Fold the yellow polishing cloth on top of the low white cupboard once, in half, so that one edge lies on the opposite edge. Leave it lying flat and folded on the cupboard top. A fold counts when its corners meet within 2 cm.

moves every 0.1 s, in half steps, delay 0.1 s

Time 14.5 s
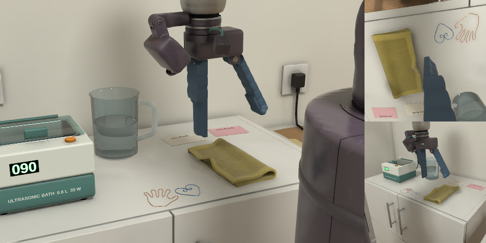C518 R510576480500600501412501453116e519444454

hold
hold
hold
R502496499
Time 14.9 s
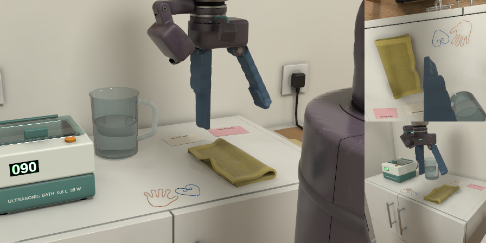C518 R510575479500600500411500454116e520443454

R502496499
R504496499
R506496500
hold
hold
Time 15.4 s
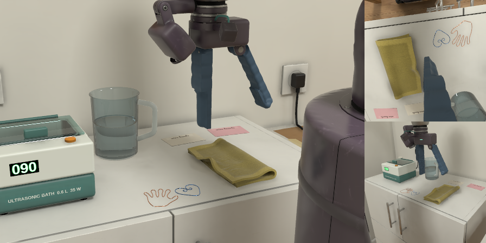C518 R511575479500600500411500454116e521443454

hold
hold
hold
hold
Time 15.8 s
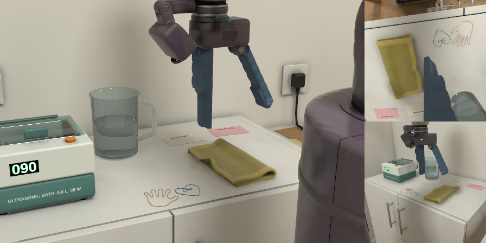C518 R511575479500600500411500454116e520443454

hold
hold
hold
hold
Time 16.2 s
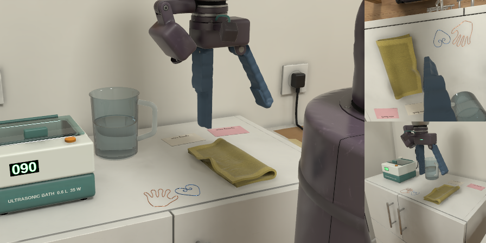C518 R511575479500600500411500454116e520443454

done
